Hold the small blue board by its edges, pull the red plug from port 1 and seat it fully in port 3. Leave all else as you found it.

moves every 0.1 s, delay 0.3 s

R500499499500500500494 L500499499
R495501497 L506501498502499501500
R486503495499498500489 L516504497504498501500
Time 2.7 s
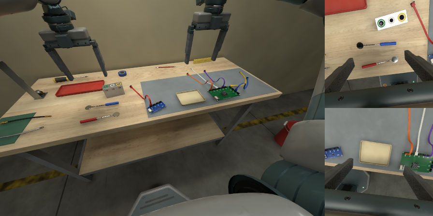C546 R544553377500600500597500525128e610501324 L418562358500600500597500525128e370508288

R474507492499497499500 L530508495507497503500
R462511490498495499489 L544511492509496504500
R453514489497494499500e464496518 L553514490512495505500
R449515489497494499489 L558516488513494505500e524486512
R448516491497494499500 L559517486513494505500
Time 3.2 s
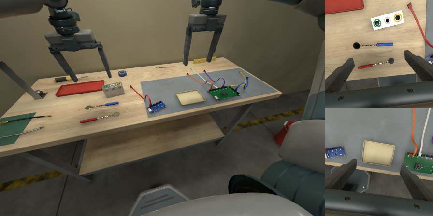C546 R539555376500600499596500527100e607501326 L424564357498600505596501527128e371508288

R448516492497494499488 L559517485513494505500
R448518492497493499500 L559517485513495505500
R448518492497493499489 L558517485513495505500
R449519492497493499500e452505517 L558518485513495505500
R449520491497494499489e451506515 L557519485513494506500
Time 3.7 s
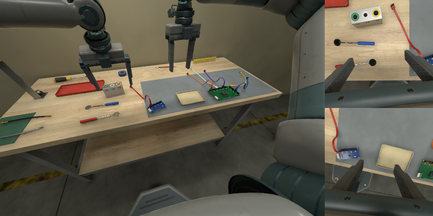C546 R518562373503600494594499535077e592499333 L448571352488597523593503536128e381502293

R450521490497494499500e451507514 L557520486513494506500
R451523488497494499489 L557521487514494505500
R454525485497494499500 L556524490514494505500
R456527481498494499491 L555528494513494505500e583504519
R465528476498494499500 L546530503512495505500e577512517
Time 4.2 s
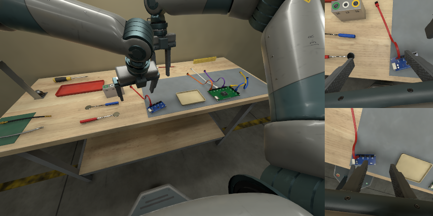C546 R494572369506599489589499545044e568502341 L475580346476588541589503545128e411495305

R477528472498494500495 L533531514512495505500
R490523471498495500500 L516527521510496504500
R499518474498496500500 L502520523509497503500
R503510482 L496511518
L495505510
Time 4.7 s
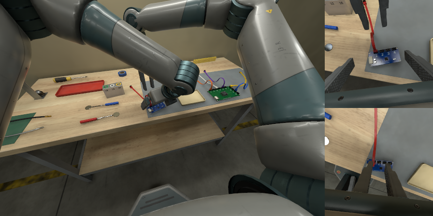C546 R482582361509599487585499552030e557506344 L491592347466579552585502552128e438497310

R501501495
L499499500501500500500
hold
hold
hold
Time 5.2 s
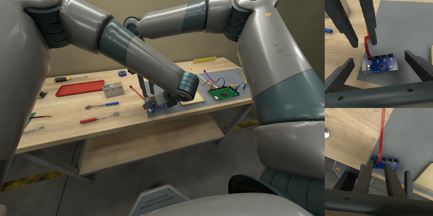C546 R482586355509599486584500554030e558508345 L491596353464575556584500554128e443502313

hold
R499498498 L499498498
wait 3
R499500499 L498500499500500500492
R499506498e496502501 L495506503
R500513496500499499495 L492513507500500500492
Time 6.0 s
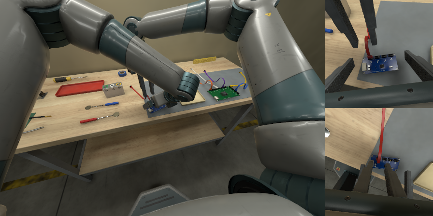C546 R482586355509599486584500554030e558508345 L491596353464574556584500554128e443502313

R501519495 L490518511
R501523495500499500496 L489519512
R501524495 L491515510
R502522495500500500500 L494510506500500500496
R502519495 L497505503
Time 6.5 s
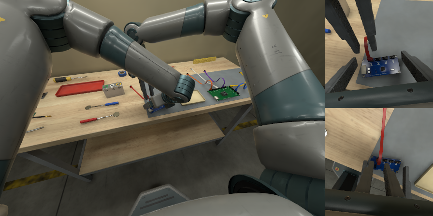C546 R482592354510598486584500555021e557510346 L488601356464574556584500554112e441505314

R501517495 L498502501500500500477
R501514496
R500511498e498505502 L499500499
R500506499
hold
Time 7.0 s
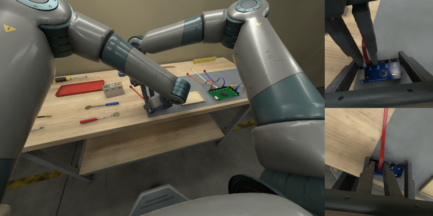C546 R483600353510598485584500555021e558514348 L487604358464574556584500554099e440508316

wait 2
L499502499
R500499499500500500479 L499504499
hold
R500500499
hold
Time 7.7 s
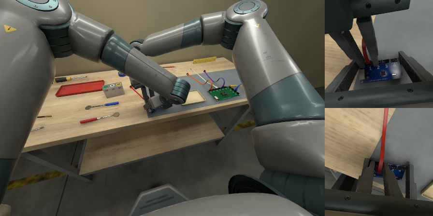C546 R483602353510598485584500555021e558514348 L487604358464574556584500554099e440508316

R500499499
R500498499
R500495499
R500492499
R500489499
R500486499
R500485499
R504489502
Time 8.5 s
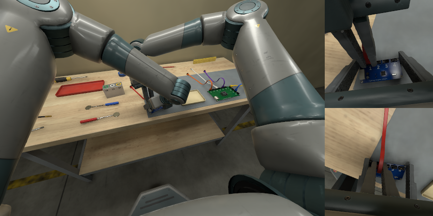C546 R483601353509598485584500555013e558514348 L487604358463574556584500554099e441508316

R509495506 L499503499
R515499510
R519503512
R518505512
R514506509
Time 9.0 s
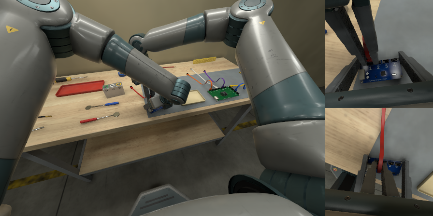C546 R485598354510598485584500555013e559513347 L487604359463574556584500554099e441508316

R508504505
hold
hold
hold
R499500500
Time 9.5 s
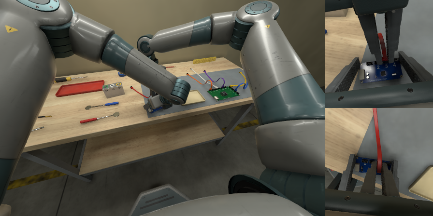C546 R491600358510598485584500555013e565515348 L487604358463574556584500554099e441508316

R499502500
R499504500e497501500
R500506499 Le501501500
R500507499
R500508499
R500510499
R499511499
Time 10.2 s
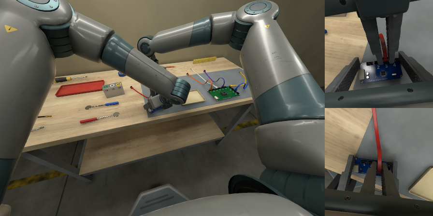C546 R492601358510598485584500555013e565515348 L487604359463574556584500554099e441507316

hold
hold
R500504499
R500501499
R500499499
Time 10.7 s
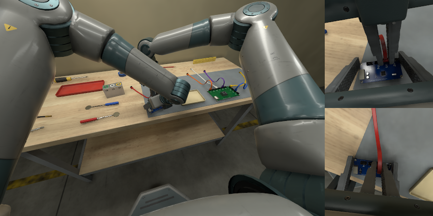C546 R491602359510598485584500555013e565516348 L487604359463574556584500554099e441507316

R500498499
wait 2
L499501499
R499499499500500500510 L499500499499500500513
R499499499500500500508
hold
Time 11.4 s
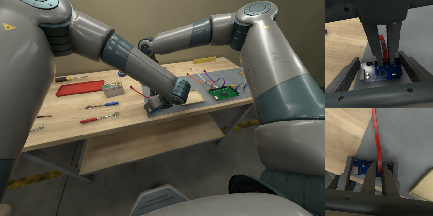C546 R492602358510598485584500555013e565515348 L487604358463574556584500554099e441507315

hold
R500498499 L499498498
R499494500 L501495497
R498487501 L503490494
R497476502 L507481488
R496466503500500500519 L511472481501500500504
